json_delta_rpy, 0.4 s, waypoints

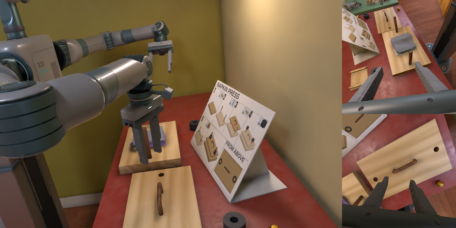R 468 -268 177, -2 3 -100, -58 -81 -2, 56. L 509 372 284, -12 -69 -72, -98 17 0, 85. Base. Camera 557 -965 565, -2 93 -36, 99 -3 -14

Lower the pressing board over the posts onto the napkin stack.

{"right": {"position": {"x": 2.2, "y": -18.4, "z": -26.3}, "rotation": {"roll": 5.6, "pitch": 8.4, "yaw": -20.9}, "grip": 0.40}, "base": {"forward": 0.1, "left": -0.1, "turn_left": 0.0}}
